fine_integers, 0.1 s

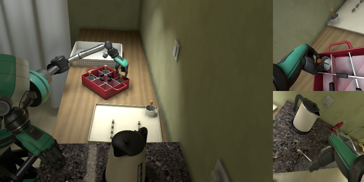R 500 -238 310, 0 0 -100, 100 0 0, 96, tips 15 -12 123, 21 106 124, 4 106 125, -13 107 122, -28 104 102. L 444 683 103, 0 1 -100, -100 -1 0, 17, tips 15 -24 124, 15 -70 126, 7 -43 69, -10 -41 61, -22 -40 56. Base. Camera 880 -678 960, -19 80 -56, 96 28 8
50007,-23829,31004,-22221,-22196,85,9600,1494,-1204,12306,2112,10565,12424,395,10633,12532,-1255,10669,12163,-2815,10436,10223,44439,68298,10258,-22213,22080,43,1727,1463,-2409,12439,1471,-6985,12551,658,-4289,6913,-982,-4109,6092,-2157,-3972,5591,0,0,0

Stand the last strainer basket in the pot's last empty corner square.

50008,-23837,31007,-22221,-22196,83,9600,1492,-1200,12307,2112,10562,12425,393,10631,12533,-1256,10666,12164,-2816,10434,10224,44383,68247,10415,-22211,22082,44,1736,1479,-2446,12442,1446,-6988,12544,656,-4364,7280,-983,-4042,6493,-2101,-3918,5800,12,-2,0
